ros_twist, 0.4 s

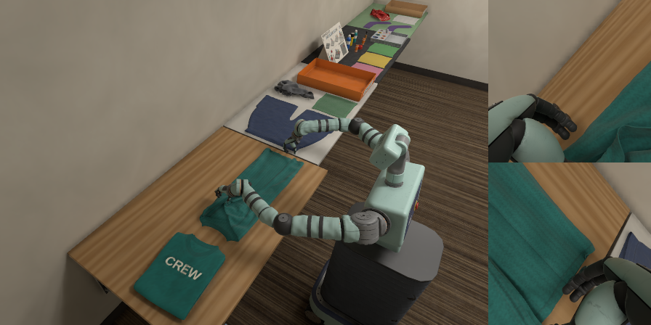R 643 -258 71, -27 -1 -96, 96 1 -27, 39, tips 12 14 105, 18 65 105, 4 65 105. L 760 252 67, 13 1 -99, -99 -1 -13, 39, tips 12 -13 104, 18 -65 105, 4 -65 105. Base. Camera 74 1070 1302, 41 -60 -68, -83 -56 0

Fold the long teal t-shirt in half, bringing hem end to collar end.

right_twist: {linear: {x: 0.031, y: 0.000, z: 0.113}, angular: {x: 0.00, y: -0.49, z: 0.00}}
right_gripper: {position: 0.048}
right_thumb: {thumb_x: 0.000, thumb_y: -0.010, thumb_z: 0.000}
right_index: {index_x: 0.000, index_y: 0.008, index_z: 0.000}
right_middle: {middle_x: 0.000, middle_y: 0.008, middle_z: 0.000}
left_twist: {linear: {x: -0.029, y: 0.000, z: 0.122}, angular: {x: -0.01, y: 0.08, z: 0.00}}
left_gripper: {position: 0.048}
left_thumb: {thumb_x: 0.000, thumb_y: 0.008, thumb_z: 0.000}
left_index: {index_x: 0.000, index_y: -0.008, index_z: 0.000}
left_middle: {middle_x: 0.000, middle_y: -0.008, middle_z: 0.000}
cmd_vel: {linear: {x: 0.000, y: 0.000}, angular: {z: 0.000}}
